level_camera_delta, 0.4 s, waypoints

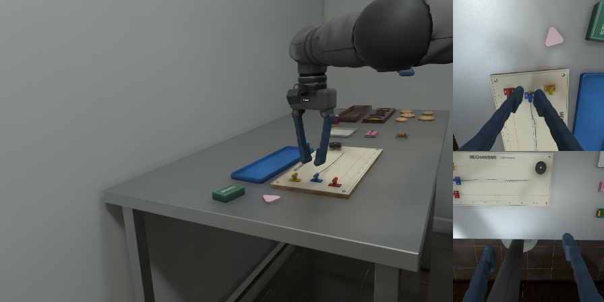R 476 63 1011, 0 100 0, 37 0 93, 124. L 188 243 836, 0 100 0, -69 0 72, 20. Camera 1181, -2 25 97, 100 6 0

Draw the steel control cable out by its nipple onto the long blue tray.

R500500500500500500500 L498522504501472501500
